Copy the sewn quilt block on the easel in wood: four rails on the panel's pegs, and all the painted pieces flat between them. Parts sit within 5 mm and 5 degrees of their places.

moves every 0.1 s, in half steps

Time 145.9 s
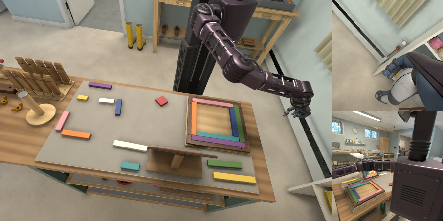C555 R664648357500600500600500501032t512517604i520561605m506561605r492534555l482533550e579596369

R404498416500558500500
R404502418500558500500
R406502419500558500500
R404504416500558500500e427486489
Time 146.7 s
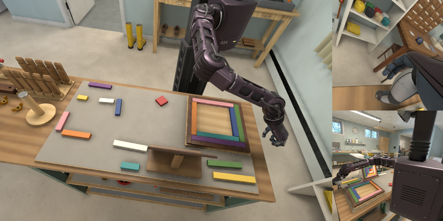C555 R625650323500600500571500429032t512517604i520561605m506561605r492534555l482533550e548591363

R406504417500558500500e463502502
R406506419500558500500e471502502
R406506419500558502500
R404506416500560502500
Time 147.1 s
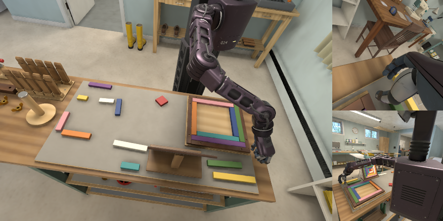C555 R606651306500600500537500407032t512517604i520561605m506561605r492534555l482533550e542591363

R406508417500558500500
R409510422498554500500
R418512428498550501500
R437512444500540502500
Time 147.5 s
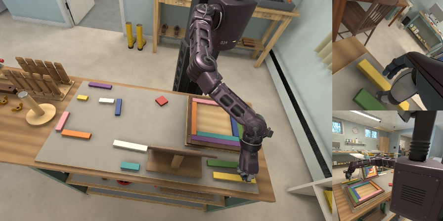C555 R589654290501600500502500400032t512517604i520561605m506561605r492534555l482533550e543594364

R458508461500528502500
R477504482500514502500
hold
hold
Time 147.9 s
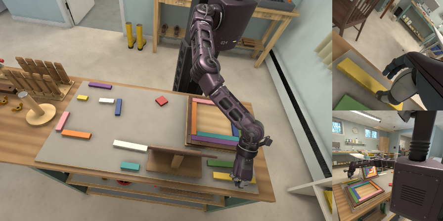C555 R584655287500600501492501400032t512517604i520561605m506561605r492534555l482533550e546596364

R503498503498500500500
hold
hold
hold
R503512503
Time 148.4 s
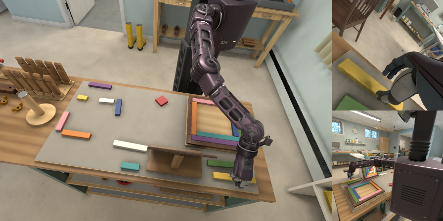C555 R585655287500600500492500400032t512517604i520561605m506561605r492534555l482533550e546596364

R505524503
R505532505e515512499
R503528503500502500500
R503522503
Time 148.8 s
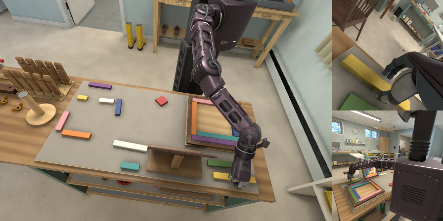C555 R585660287500600500492500400032t512517604i520561605m506561605r492534555l482533550e549598364

R501514502
hold
hold
hold
Rt500505500i500495500m500496500
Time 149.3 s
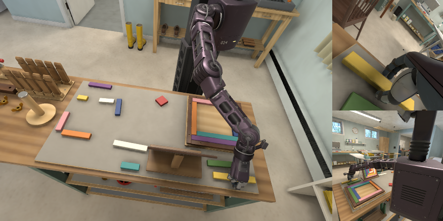C555 R585662287500600500491500400032t512517604i520561605m506561605r492534555l482533550e550599364

hold
Rt500505500i500495500m500496500
Rt500505500i500495500m500496500
Ri500495500m500496500
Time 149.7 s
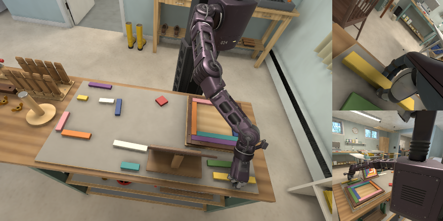C555 R585662287500600500491500400022t512522605i520556606m506557605r492534555l482533550e550599364

Rt500499500i500499500m500496501
Rt500503499i500497499m500499500
Rt501511497i499494498m499497498r500500499l500500499
Rt502519495i499491498m499495497r500500497l501500498
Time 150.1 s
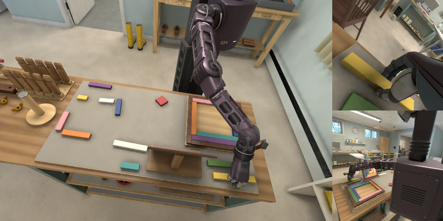C555 R585662287500600500491500400021t512522605i520554605m506555605r492534555l482533550e550599364

Rt502520494i499491497m499493497
R501490504i499490497m500492497l501500498
R501478502r500500498l501500498
R501460504r500500498
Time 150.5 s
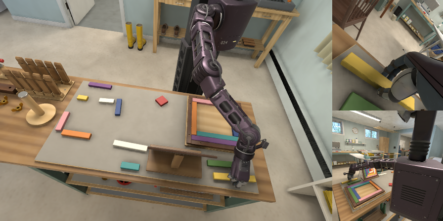C555 R585660287500600500492500400019t512523604i521554606m505555605r492534552l483533547e549598364

R500446510i498490497r500500498l500500498
R499450514
R500470510r500500498l500500498
hold
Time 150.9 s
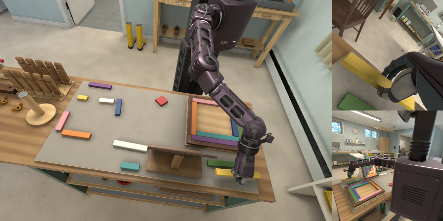C555 R585652289500600500492500400019t512523604i520554606m506555605r492534550l482533545e544593364

R501498502
Rt503518494r500501498l500501499
R503498507
R512496529500498500500
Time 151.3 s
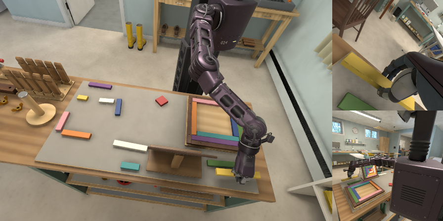C555 R585652289500600500491500400019t512524604i520554606m506555605r492535548l482533544e544593364

R521496558502494500500
R532494592502490499500
R540496612502486499500e449482507
R545496623502482499500e455484508
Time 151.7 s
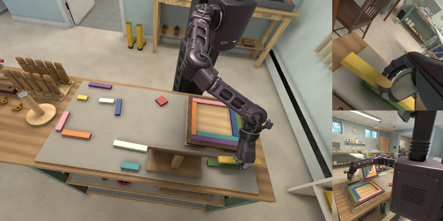C555 R591651304501600501497501400019t513524604i520554606m506555605r492535548l482534544e536591364

R545498623502478499500e470488505
R545496625502476499500
R543498627502474500500
R541496626502474500500e500490500
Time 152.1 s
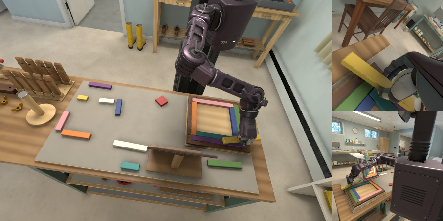C555 R599651328501600501513501401019t513524604i520554606m506555605r492535548l482534544e531589365

R543496627502476500500e520468494
R543494627500480500500
R541494626500482502500
R538494620500486502500
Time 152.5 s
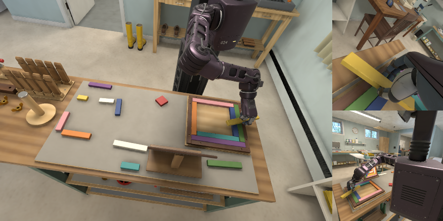C555 R607650352501600501527501404019t513524604i520554606m506555605r492535548l482534544e536586364

R535494609500490502500
R530496585500494502500e618368505
R521496560500496502500e610366513
R510494529e560424514
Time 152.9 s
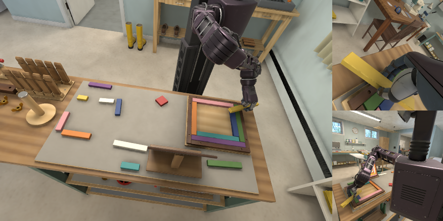C555 R613649370500600500532500405019t513524604i520554606m506555605r492535548l482534544e554570365

R503498513
R498498500500500500500
hold
hold
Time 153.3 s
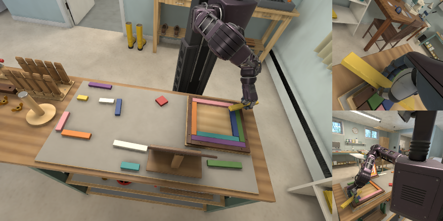C555 R613649371500600500532500405019t513524604i520554606m506555605r492535548l482534544e556569365

B500500496
B500501485
B501503469
B501505453
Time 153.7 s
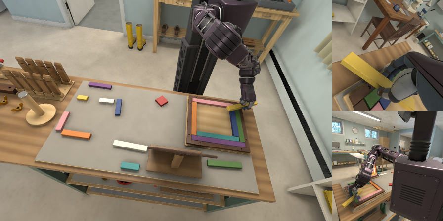C555 R609649370500600500528500404019t513524604i520554606m506555605r492535548l482534544e552569366

B502507440
B502507432
B502508426
B502507426
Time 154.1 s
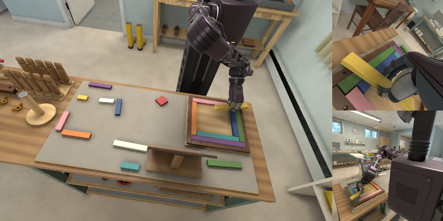C555 R593649367500600500510500401019t513524604i520554606m506555605r492535548l482534544e536569374

B502507430
B501506438
B501505450
B501504464
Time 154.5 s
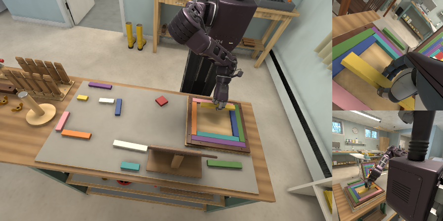C555 R577649367500600500492500400019t513524604i520554606m506555605r492535548l482534544e522569384

B501502481
hold
hold
R502502502 B500500500
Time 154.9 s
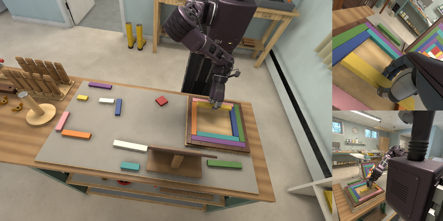C555 R574649367500600500489500401019t513524604i520554606m506555605r492535548l482534544e520569386

R510514506500504498500e515504493
R517524511499506496500e534506488
R516520509499506496500e528504490
Re511502495
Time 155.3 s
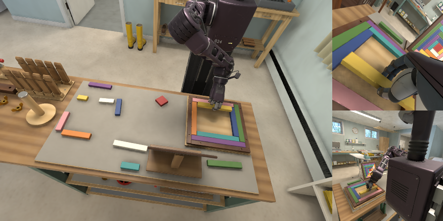C555 R576653368502600500486500401019t513524604i520554606m506555605r492535548l482534544e524569384

hold
R500500502t502517495i498489497r499501499l500501499
hold
R502504502500498500500
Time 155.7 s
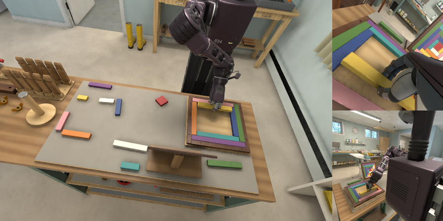C555 R576653368502600500485500401019t513524604i520554606m506555605r491535547l482534543e524570384

R503508503500496500500
R501516504500496500500
R501524504
R502524502
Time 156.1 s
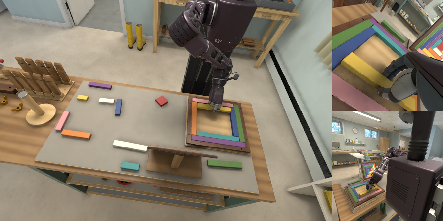C555 R576656368502600500487500401019t512523604i520554606m506555605r491536547l482535543e524572384

R502520502
R502512500t501509498i499494499m500496499
R502506502t500501500i500499500m500499500
R502502502t500498500i500502500m500502500
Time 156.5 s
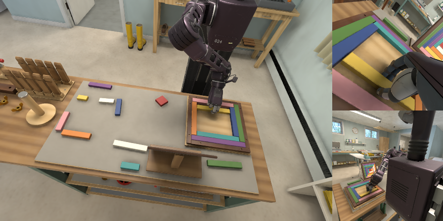C555 R576659368502600500487500401020t512522605i520554606m506555605r491536547l482535543e524575383

Rt500496500i500504500m500504500
Rt500494499i500508499m500507499r500500501l500500501
Rm500506500r501497503l501498502
Rt500498500i500504499m500503500r500499505l500499504
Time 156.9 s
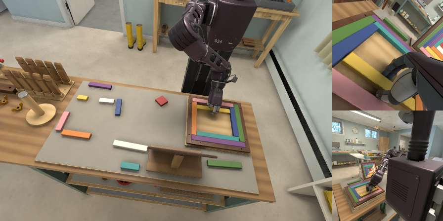C555 R576659368502600500487500401031t512518604i520561605m506561605r491535548l482534544e524575383

Rr500499503l500499503
R502498502508498500500i500499500r500500502e500486502
R502496500522496499500r500501503l500500503
R502494498535496501500t501499500
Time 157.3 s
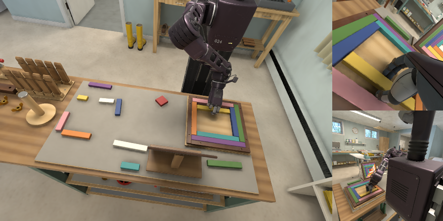C555 R576659368502600506488506401031t512518604i520562605m506562605r492534552l481533547e524573383

R502490500541496499500r500501503e482480510
R504492507536498498500e477498507
R505494515528498498500l501500501
R505498521518498498500r500499501
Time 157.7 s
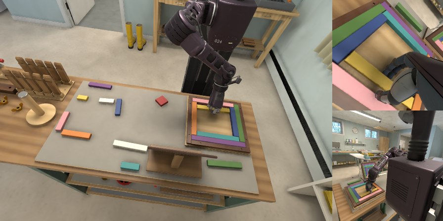C555 R577658370503595530490530405032t513517604i520561605m506562605r492535555l482533549e521571385

R503498522
R502498520
R503498514
R504500507
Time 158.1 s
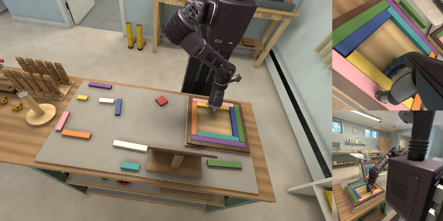C555 R577657374504594533491534406033t513517604i520562605m506562605r492534555l482533550e520571385

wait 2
Rm499498500
Ri500498500
hold
R502500498
R501498494i500497500m500498500
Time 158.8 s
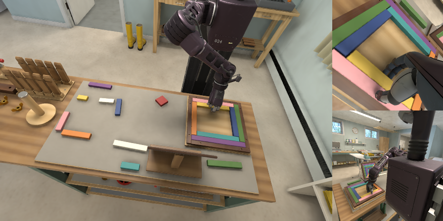C555 R577657373503594533491534406033t513517604i520562605m505562605r492534555l482533550e520571385

R501490494496500501500
R502478498486500501500i500499500
R503462503472500504500i500501500m500501500
R499456506464500504500
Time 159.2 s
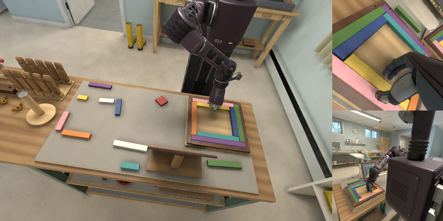C555 R577654372502597525491525404031t513517604i520560605m505561605r492534555l482533550e520569386

R476466495472500502500e485474514
R448484477486498501500
R417496457494494501500
R398500445496492501500e384530558
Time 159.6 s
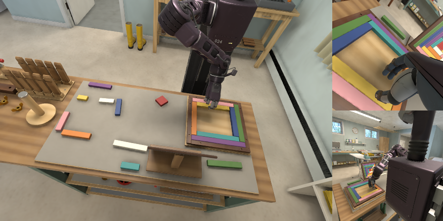C555 R568649368501599512492512401032t513517604i520561605m505562605r492534555l482533550e512565390

R386500439494492499500e373552573
R385502441494494499500e390552575
R386500439492494502500e412542573
R386502439492494502500e433532566
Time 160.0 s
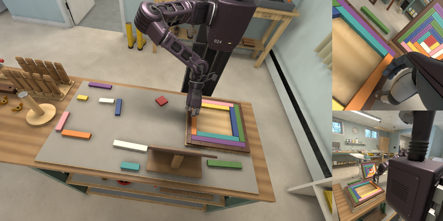C555 R545650356501600508497508400032t513517604i520561605m505562605r492534555l482533550e491574404

R386504439492496502500
R386502439492496502500
R389502441492498502500e471520537
R390502438492500500500
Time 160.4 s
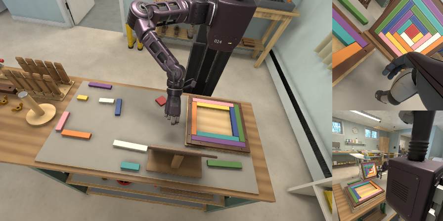C555 R522650343500600504500504400032t513517604i520561605m505562605r492534555l482533550e483578413

R390504436494504499500
R391504434496506501500
R393506431498508502500
R394508429498510502500
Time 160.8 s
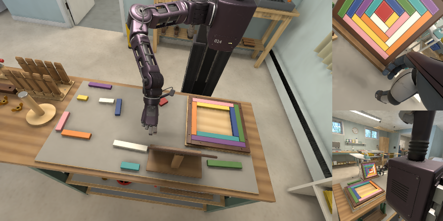C555 R500652330501600501496501400032t513517604i520561605m505562605r492534555l482533550e483581412

R403512429498514502500
R416514435498514502500
R437512448498512502500
R462508465498508500500
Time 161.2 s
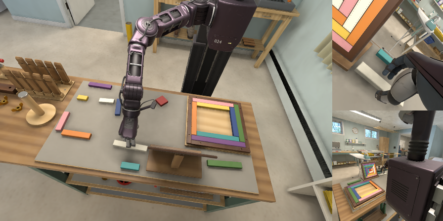C555 R482654317500600501488501401032t513517604i520561605m505562605r492534555l482533550e490589404

R482504483
hold
hold
hold
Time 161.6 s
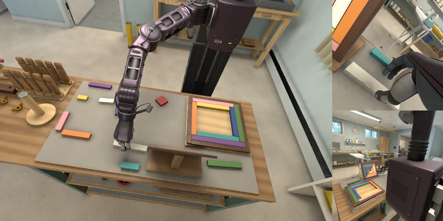C555 R479655315500600500486500401032t513517604i520561605m505562605r492534555l482533550e493592401

hold
hold
R506498501
hold
hold
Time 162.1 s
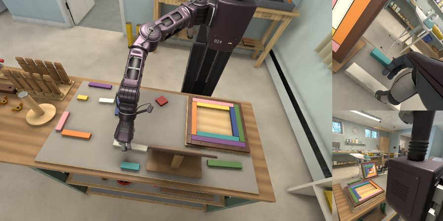C555 R480655315500600500486500401032t513517604i520561605m505562605r492534555l482533550e493591401

hold
R501510504
R499522504500502502500
R501530504
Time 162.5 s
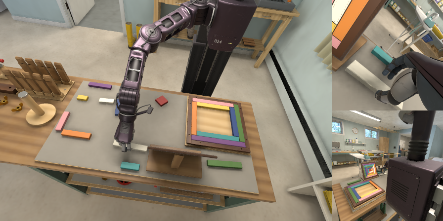C555 R480658315500600500485500401032t513517604i520561605m505562605r492534555l482533550e493593401

R502528502
R502522502
R502512502
hold
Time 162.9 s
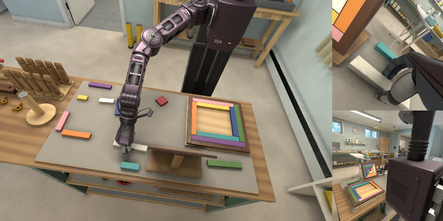C555 R480662315500600500485500401032t513517604i520561605m505562605r492534555l482533550e495596400

hold
Rt499505500i500494500m500495500
hold
Ri500494500
Rt500504500i500494500m500495500
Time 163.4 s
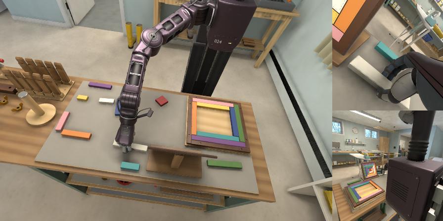C555 R480662315500600500485500401023t512521604i520556606m505557605r492534555l482533550e495596400

Rt500502500i500496500m500495500
Rt500499500i500499500
Rt501504499i499497499m500499499
Rt501512497i499494498m500497498r500500498l500500499
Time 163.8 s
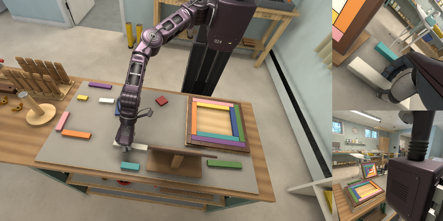C555 R480662315500600500485500401022t512520605i520554606m505554606r492534555l482533550e495596400

Rt502519494i499491497m500494497l500500498
Rt502520494i499490497m500493497r500500497
Rm500492497l501500498
R503484503t502518495r500500498l501500498
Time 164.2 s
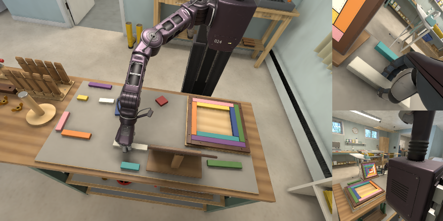C555 R480662315500600500485500401019t512523604i521553606m505554605r492534553l482533548e495596400

R503468503i498490497r500500498
R507450505r500500498l500500498e484462512
R511444506e484456512
R511458506r500500498l500500498e488468511
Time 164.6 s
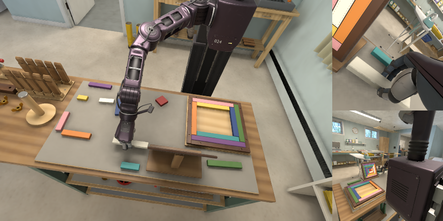C555 R480654315500600500485500401019t512523604i520553606m505554605r492534551l482533546e492590402

Re495488505
hold
Rr500501498l500501499
hold
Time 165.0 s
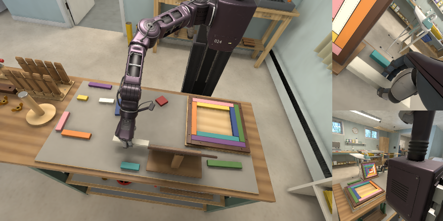C555 R481652316500600500485500401019t512523604i520553606m505554605r492534549l482534544e491588402

R510494510500494500500
R524486525500484500500
R547478545498470500500
R573472562498454498500r499501499l500501499
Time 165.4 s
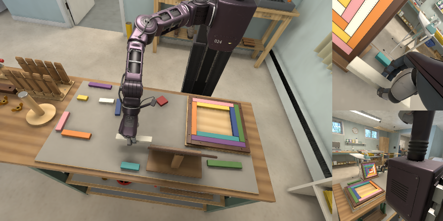C555 R485650320499600500495500400019t512523604i520553606m505554605r492534548l482534544e487585407

R593474570500444498500e461476554
R607480569502440500500e472482541
R616490561502440500500e483494526
R620498553502438498500e492506512
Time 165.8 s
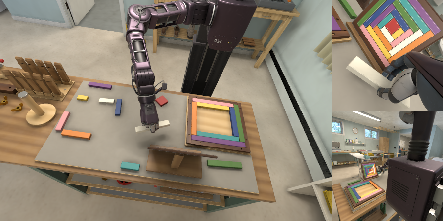C555 R504647332500600500533500406019t512523604i520553606m505554605r491535547l482535543e481582415

R621502549502438498500e502506498
R622506545502438498500e509508486
R622510543502438500500e515514476
R619510539502440500500e522514469
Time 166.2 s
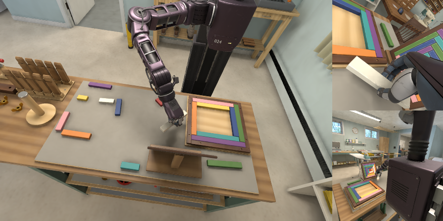C555 R528648341500600500568500427019t512523604i520553606m505554605r491535547l482535543e482583413

R615512538500440498500e527516463
R611512537500440498500
R600514537500442500500
R592514535500446500500
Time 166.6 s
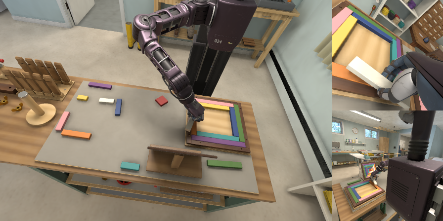C555 R549650348500600500592500460019t512523604i520553606m505554605r491535547l482535543e488587405

R576512530500454498500
R558510522502464498500
R536506515502478500500
hold
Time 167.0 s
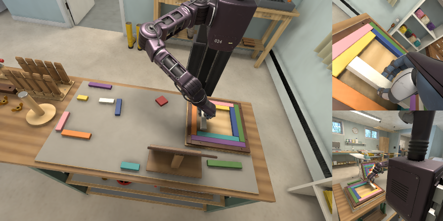C555 R561653353501600501599500485019t512523604i520553606m505554605r491535547l482535543e494590400

R507500503
hold
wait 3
R500500502
hold
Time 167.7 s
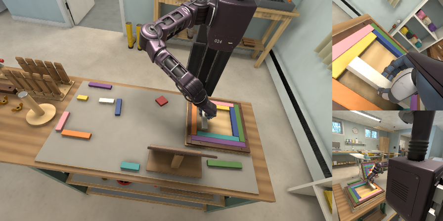C555 R561653353501600501599500486019t512523604i520553606m505554605r491535547l482535543e495591399

hold
hold
R500504500t503518495r500501500
R500510498498498500500
R502520498e503504497
